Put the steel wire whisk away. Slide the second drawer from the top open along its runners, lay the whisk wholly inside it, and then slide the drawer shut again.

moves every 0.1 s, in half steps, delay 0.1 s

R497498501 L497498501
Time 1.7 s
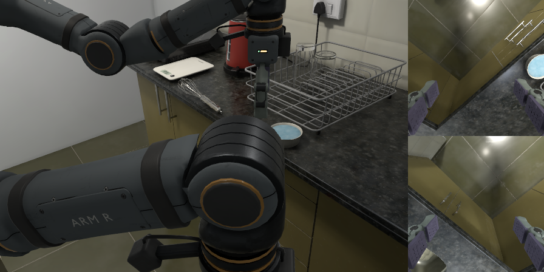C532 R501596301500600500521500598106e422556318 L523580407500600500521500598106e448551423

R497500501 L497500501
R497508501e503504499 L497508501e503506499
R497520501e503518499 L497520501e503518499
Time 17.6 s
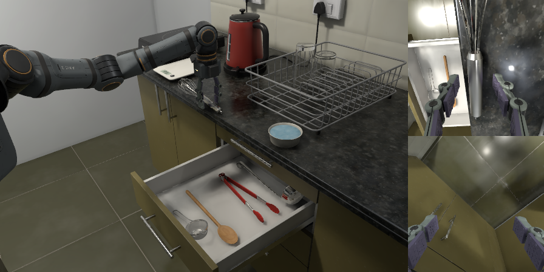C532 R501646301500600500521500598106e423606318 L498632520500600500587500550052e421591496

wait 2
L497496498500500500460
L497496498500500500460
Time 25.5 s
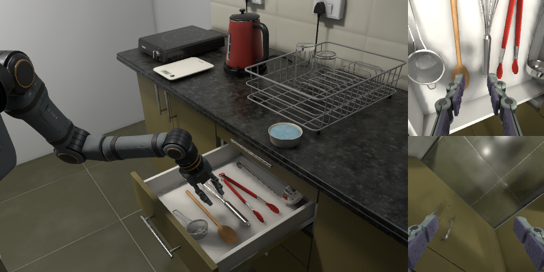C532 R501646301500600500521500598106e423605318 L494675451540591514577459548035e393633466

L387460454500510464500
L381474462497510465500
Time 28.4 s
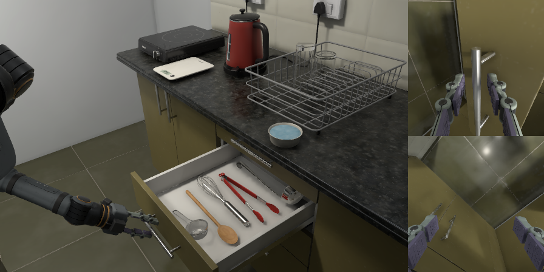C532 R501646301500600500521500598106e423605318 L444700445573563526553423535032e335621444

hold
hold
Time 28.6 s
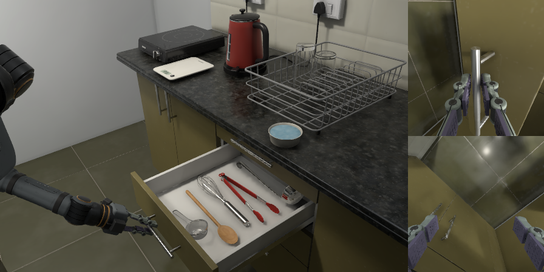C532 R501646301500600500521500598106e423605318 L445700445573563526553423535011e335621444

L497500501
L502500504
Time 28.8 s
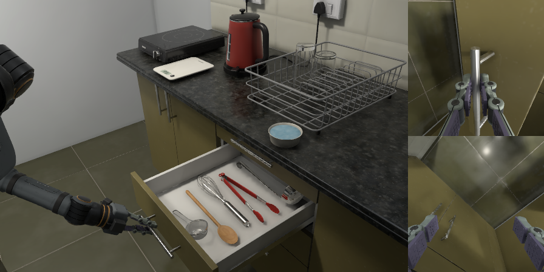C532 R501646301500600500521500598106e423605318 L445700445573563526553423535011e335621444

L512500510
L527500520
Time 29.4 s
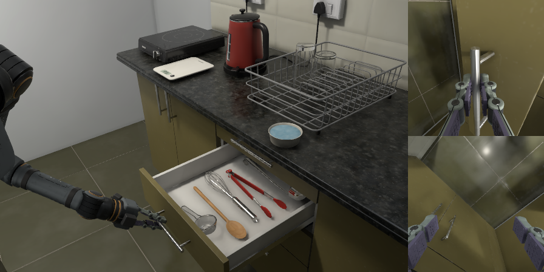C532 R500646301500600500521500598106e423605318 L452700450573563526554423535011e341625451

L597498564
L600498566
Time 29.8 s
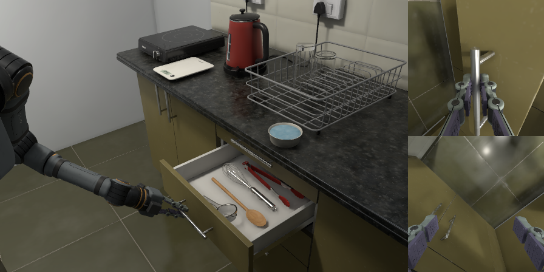C532 R500646301500600500521500598106e423605318 L469700461573563526554423535011e356629464

L600498566
L600498566
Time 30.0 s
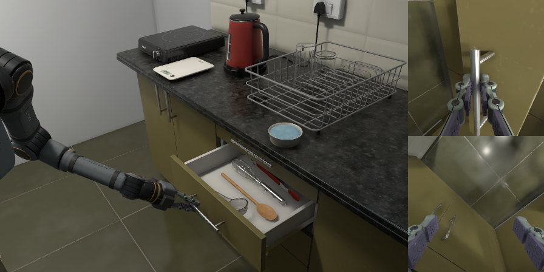C532 R500646301500600500521500598106e423605318 L480700469573563526554424535011e365630469

L600498566
L600498566
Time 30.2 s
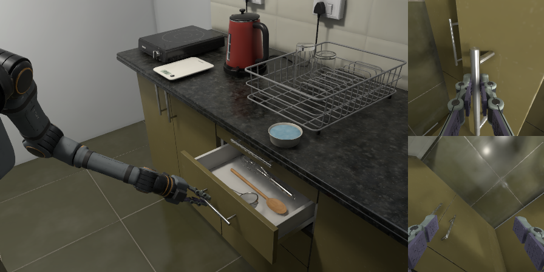C532 R500646301500600500521500598106e423605318 L490700475573563526554423535011e373630472

L600496563
L593496559
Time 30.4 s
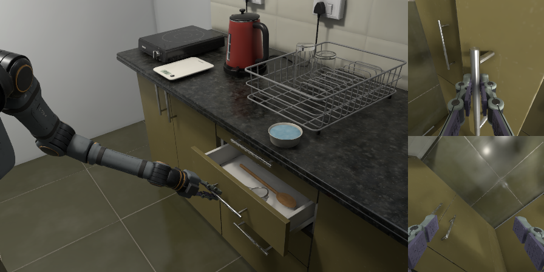C532 R500646301500600500521500598106e423605318 L499700481573563526554423535011e382630473

L585496553
L571496545
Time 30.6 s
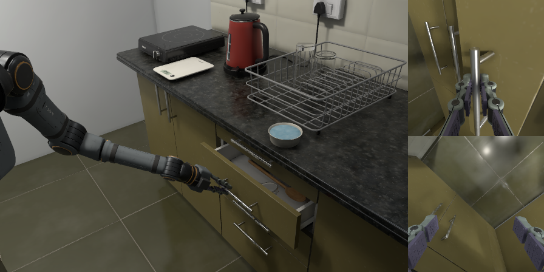C532 R501646301500600500521500598106e423605318 L508700487573563526554424535011e391630472

L558496536
L544496527
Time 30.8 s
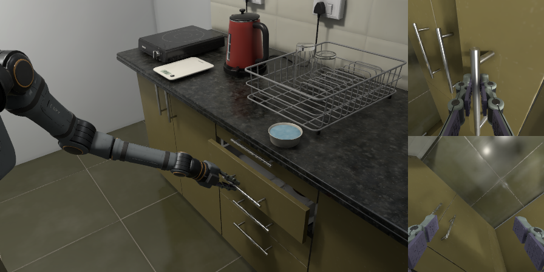C532 R501646301500600500521500598106e423605318 L515700491573563526554423535011e399630471

L534496520
L526494515
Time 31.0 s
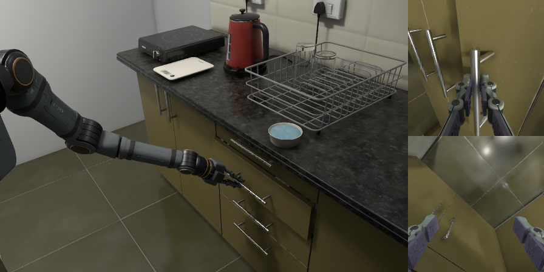C532 R501646301500600500521500598106e423606318 L519700494573563526554423535011e404629470

L519494510
L511494505
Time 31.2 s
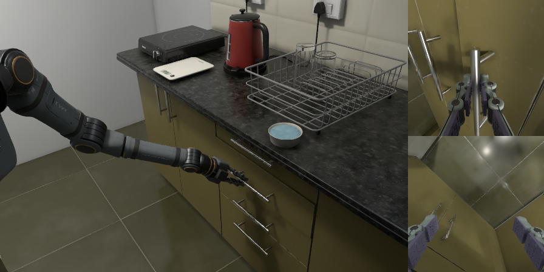C532 R501646301500600500521500598106e423606318 L522700496573563526554423535011e407628470

hold
hold
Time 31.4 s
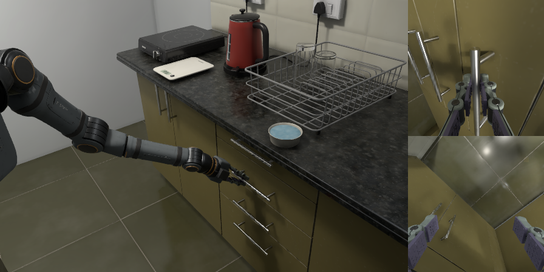C532 R501646302500600500521500598106e423606318 L523700496573563526554423535011e409627469

hold
hold
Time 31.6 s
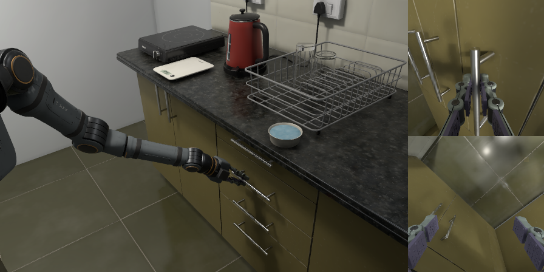C532 R501646301500600500521500598106e423606318 L523700496573563526554423535011e409627469

hold
L498496499500500500500
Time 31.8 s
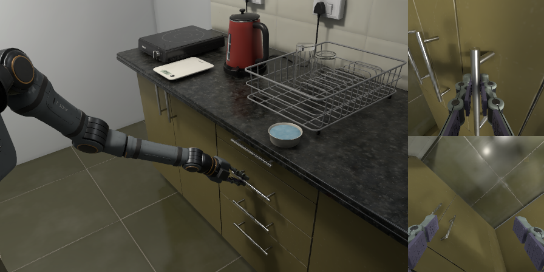C532 R501646301500600500521500598106e423606318 L523700496573563526554423535011e409627469

hold
hold
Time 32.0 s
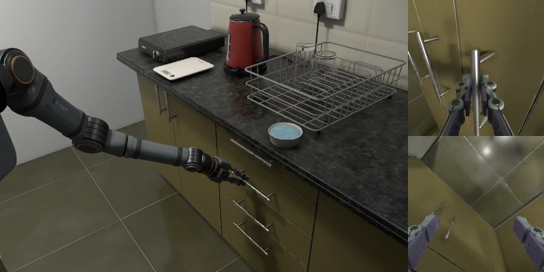C532 R501646301500600500521500598106e423606318 L523700496573563526554423535011e409627469

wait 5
L498496499500500500529
hold
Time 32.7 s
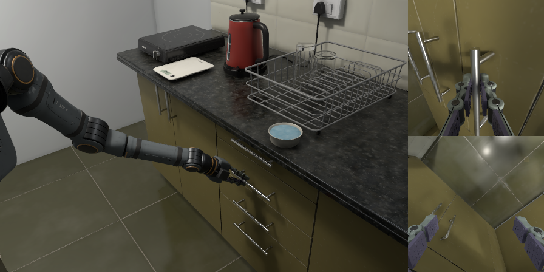C532 R501646301500600500521500598106e423606318 L523700496573563526554423535011e409627469

hold
hold
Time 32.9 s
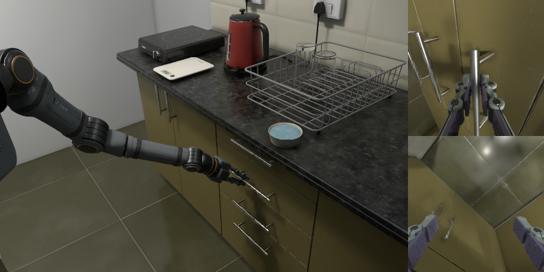C532 R501646301500600500521500598106e423606318 L523700496573563526554423535015e409627469

hold
L497498498
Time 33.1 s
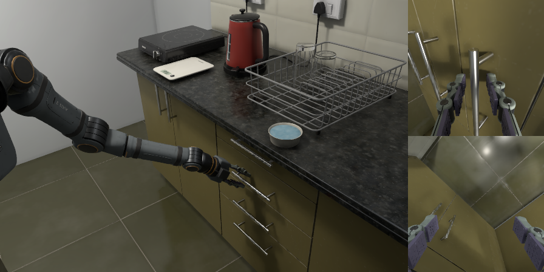C532 R501646302500600500521500598106e423606318 L523700497573563526554423535039e409627469

L495496497
L484486492
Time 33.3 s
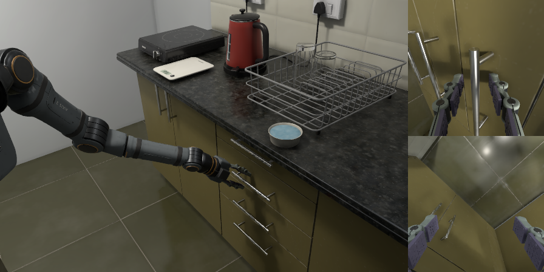C532 R501646301500600500521500598106e423606318 L523700496573563526554423535040e409627469

L468474486
L449458479
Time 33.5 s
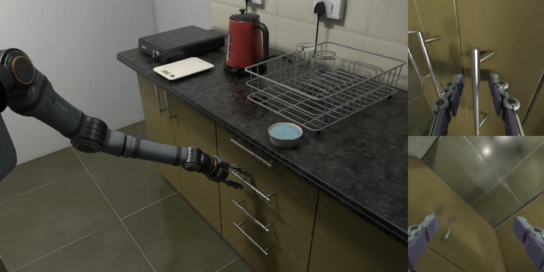C532 R501646301500600500521500598106e423606318 L521699496573563526554424535040e408628470

L434448473
L426446468
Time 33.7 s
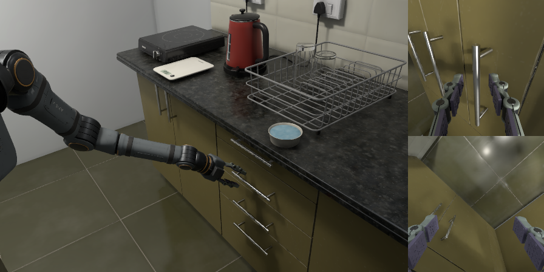C532 R501646301500600500521500598106e423606318 L516695494573563527554424535040e402628473

L424450466
L439462469
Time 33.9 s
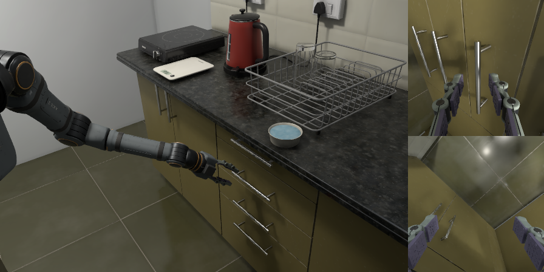C532 R501646301500600500521500598106e423605318 L509690491573563527554423535040e393626478

L457472479
L477486487
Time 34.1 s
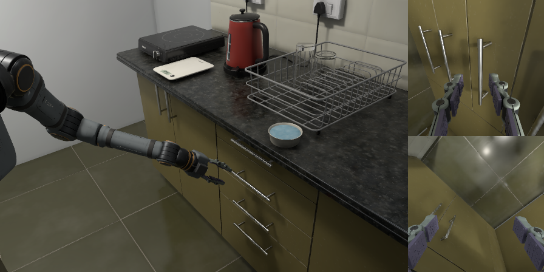C532 R501646301500600500521500598106e423605318 L504687488573563527554423535040e387624483

hold
hold
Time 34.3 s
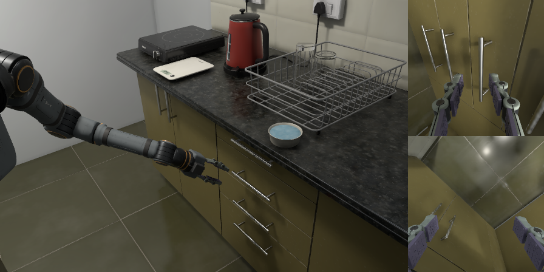C532 R501646301500600500521500598106e423605318 L502686487573563526554423535040e385623484

hold
hold
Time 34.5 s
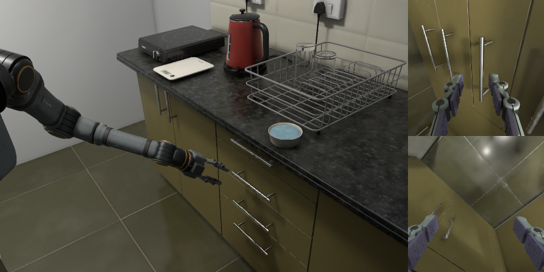C532 R501646301500600500521500598106e423605318 L502686487573563526554423535040e385623484

hold
hold
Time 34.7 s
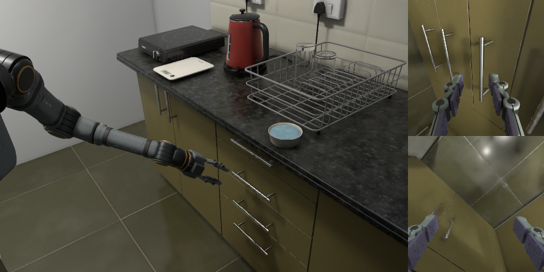C532 R501646301500600500521500598106e423605318 L502686487573563526554423535040e385623484

hold
hold
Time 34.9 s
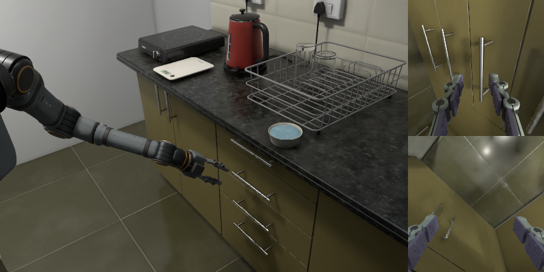C532 R501646301500600500521500598106e423605318 L502686487573563526554423535040e385623484

hold
hold
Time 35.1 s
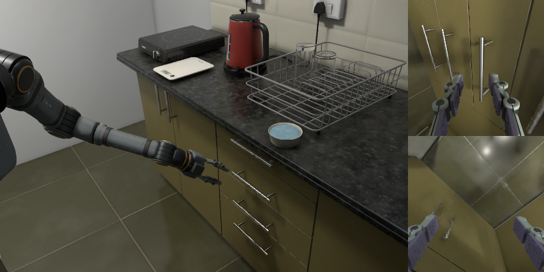C532 R501646302500600500521500598106e423605318 L502686487573563526554423535040e385623484

done
